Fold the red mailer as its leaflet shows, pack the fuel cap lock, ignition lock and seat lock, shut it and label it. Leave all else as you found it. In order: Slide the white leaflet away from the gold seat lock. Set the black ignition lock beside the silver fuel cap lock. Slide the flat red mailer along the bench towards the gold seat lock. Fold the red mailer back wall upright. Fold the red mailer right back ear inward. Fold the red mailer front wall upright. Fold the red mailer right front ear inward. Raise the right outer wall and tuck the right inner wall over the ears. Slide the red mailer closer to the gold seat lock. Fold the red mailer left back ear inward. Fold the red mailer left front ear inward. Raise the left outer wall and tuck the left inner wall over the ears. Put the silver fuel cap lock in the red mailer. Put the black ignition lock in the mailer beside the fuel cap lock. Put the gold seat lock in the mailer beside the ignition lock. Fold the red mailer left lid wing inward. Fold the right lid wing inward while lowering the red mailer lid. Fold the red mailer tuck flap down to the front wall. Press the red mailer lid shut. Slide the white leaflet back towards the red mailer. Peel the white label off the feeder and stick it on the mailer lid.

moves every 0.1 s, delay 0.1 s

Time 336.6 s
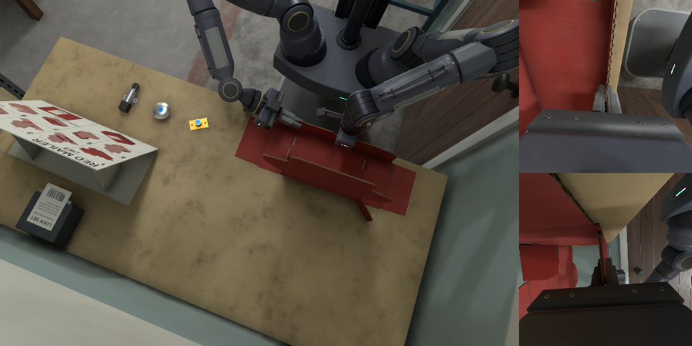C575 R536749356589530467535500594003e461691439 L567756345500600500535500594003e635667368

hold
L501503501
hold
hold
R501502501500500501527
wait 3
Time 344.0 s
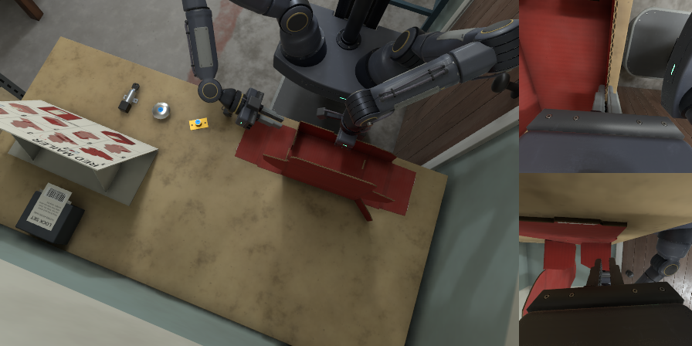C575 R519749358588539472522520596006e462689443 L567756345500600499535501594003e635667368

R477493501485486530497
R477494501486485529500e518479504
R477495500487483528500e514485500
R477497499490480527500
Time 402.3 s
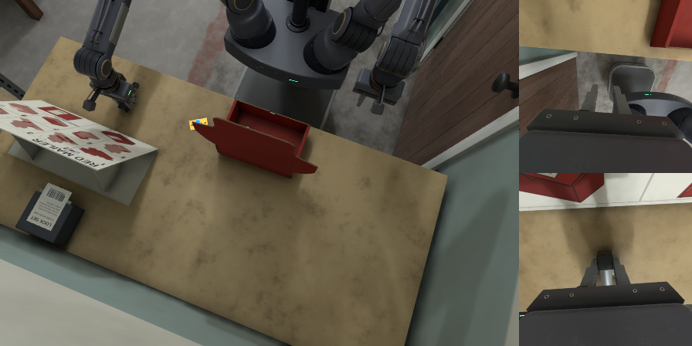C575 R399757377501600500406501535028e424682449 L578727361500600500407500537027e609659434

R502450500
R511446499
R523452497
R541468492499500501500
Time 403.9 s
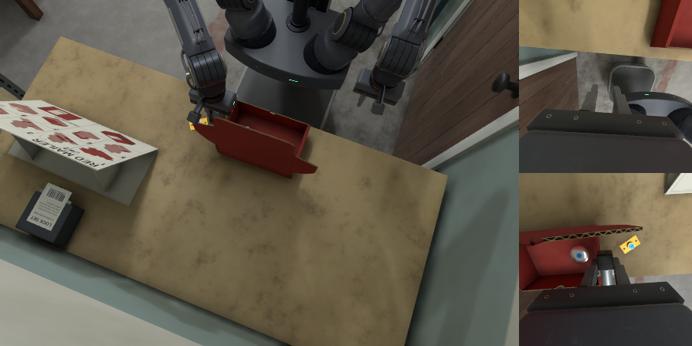C575 R478732354498600496406500535028e447672431 L578727361500600500407500537027e609659434

R559500476e530512462
R557504476499500500500e534514464
R549508479499500500500e533514469
R529513485
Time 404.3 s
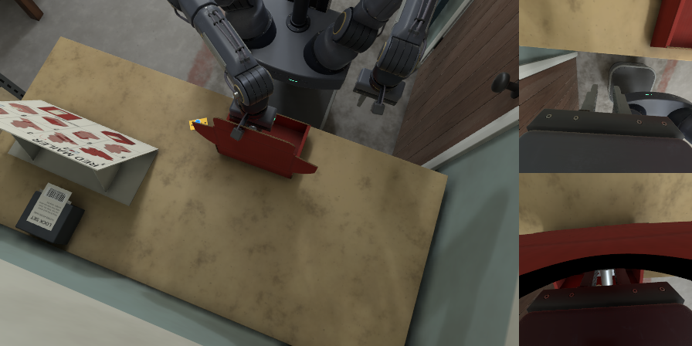C575 R505734342498600495406500535028e464678411 L579727361500600500407500537027e609659434

R508515492
R498510497
hold
R499499501499500500500
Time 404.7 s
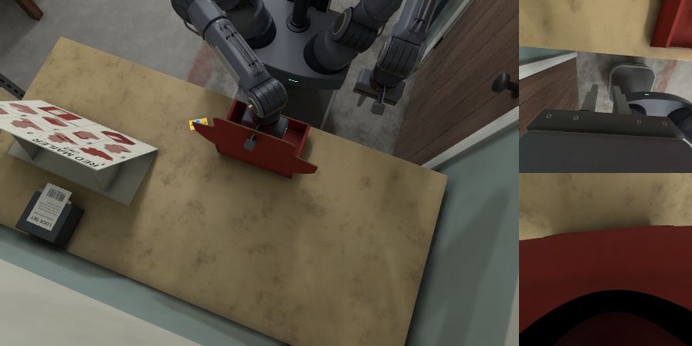C575 R507738340498600494406500535028e465680409 L579727361500600500407500537027e609659434

hold
hold
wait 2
R499499502
R498499502
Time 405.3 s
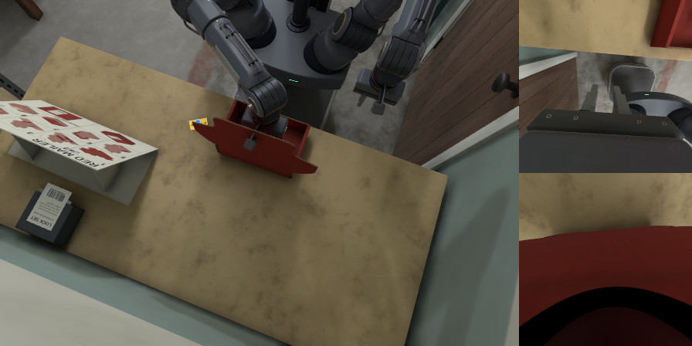C575 R507738340498600493406500535028e465680409 L579727361500600500407500537027e609659434

hold
hold
hold
R500510502
R499523502
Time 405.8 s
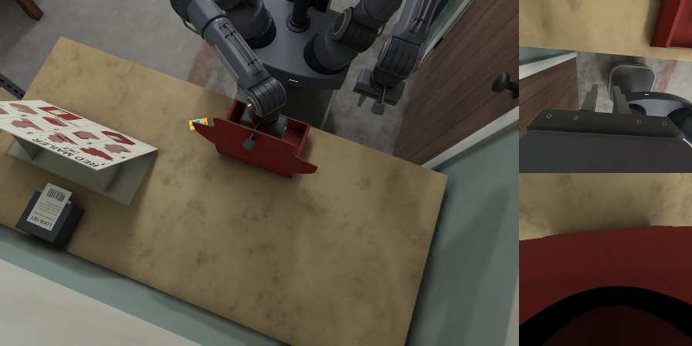C575 R506738340498600493406500535028e465680409 L579727361500600500407500537027e609659434

R499533501
R499536501
R500531501
R500523501e496509494
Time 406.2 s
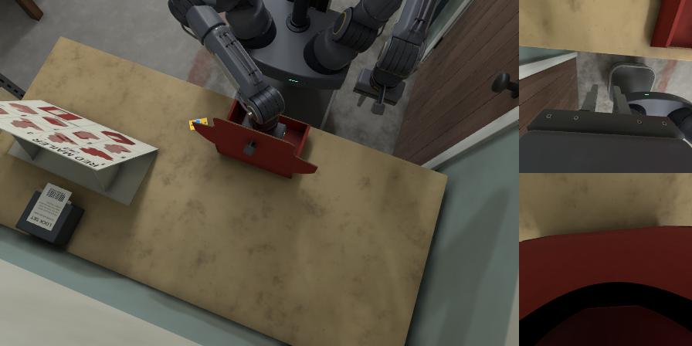C575 R506751340498600493406500535028e463682408 L579727361500600500407500537027e609659434

R500514501
R500508501
hold
hold
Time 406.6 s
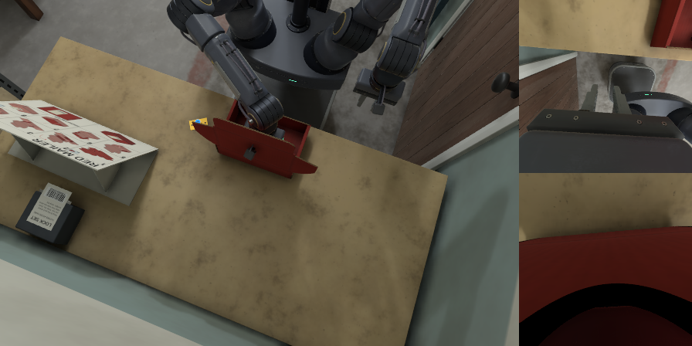C575 R506758340498600493406500535028e462685406 L579727361500600500407500537027e609659434

hold
R500501502500500500511
hold
hold
hold
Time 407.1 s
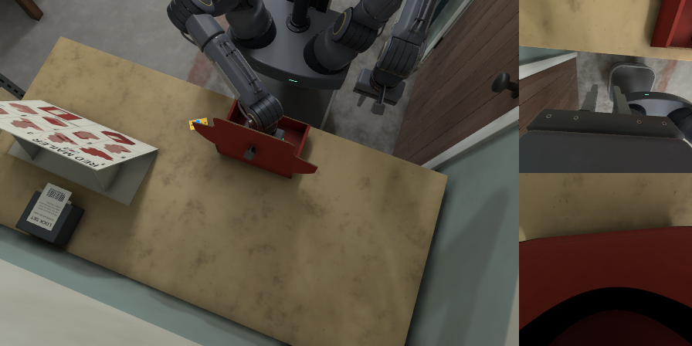C575 R506758340498600494406500535031e462685406 L579727361500600500407500537027e609659434

hold
hold
R500496501
R500491501
R500481501
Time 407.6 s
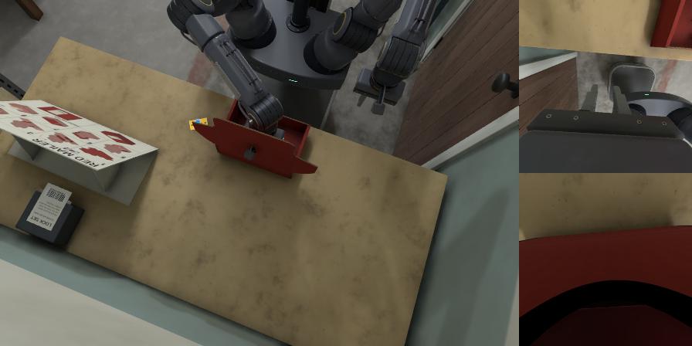C575 R506758340498600494406500535039e462685406 L579727361500600500407500537027e609659434

R500468502
R500457504
R500450507
R489454511500500500514e496487514
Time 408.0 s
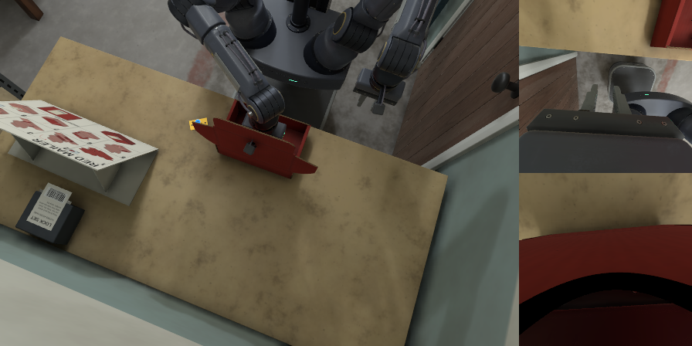C575 R507744341498600493406500535039e464680410 L579727361500600500407500537027e609659434

R469468517501499500500e481488520
R451484521502498500500e470490527
R443494524502497499500e466491531
R441501525503497499500
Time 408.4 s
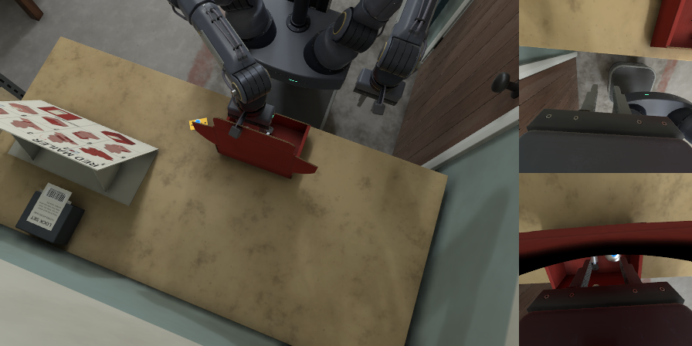C575 R495732347498600494406500533053e457676418 L579727361500600500407500537027e609659434

R443505524503497499500
R444509523502497500500
R447514521502498500500
R455515518502498500500
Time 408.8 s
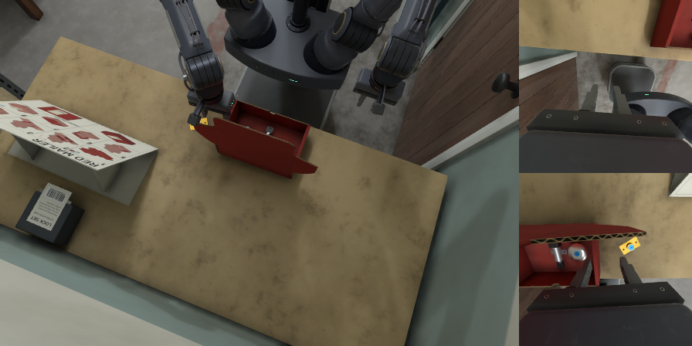C575 R468735358500600498404500528053e443673435 L579727361500600500407500537027e609659434

R467512514e486503514
R482506508501499500500e491503507
hold
R499500501
